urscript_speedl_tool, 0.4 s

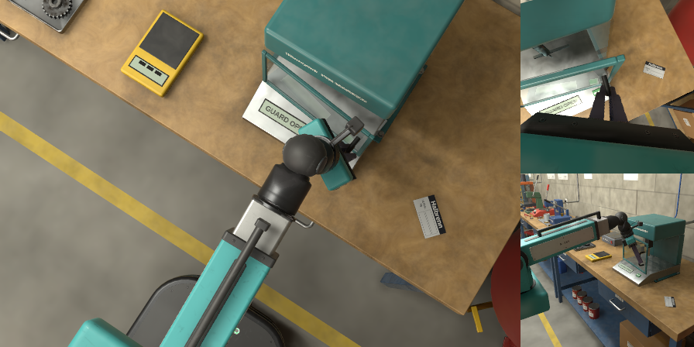R 162 1288 237, 38 91 18, 44 -1 -90, 10. Camera 1441, -1 99 15, 100 1 0

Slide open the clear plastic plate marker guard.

speedl(in_tool([-0.120, 0.030, -0.058, -0.38, 0.02, 0.82]), a=5)
rq_move(241)
